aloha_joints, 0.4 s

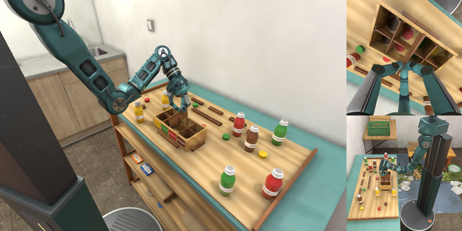R joints 27 15 106 -48 -109 -107, 390 -254 133, 5 -12 -99, 49 87 -8, 0, tips 0 -12 153, 6 3 152, -6 3 151. Torso joints 837. Base. Camera -266 -475 577, 76 31 -57, 35 -94 -4
[0.467, 0.269, 1.846, -0.841, -1.906, -1.863, 0.00, 0.000, -0.012, 0.153, 0.006, 0.003, 0.152, -0.006, 0.003, 0.151, 0.837, 0.000, 0.000, 0.000]

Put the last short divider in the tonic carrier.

[0.470, 0.276, 1.818, -0.839, -1.914, -1.860, 0.02, 0.000, 0.004, 0.144, -0.012, -0.007, 0.139, 0.011, -0.006, 0.140, 0.837, 0.000, 0.000, 0.000]
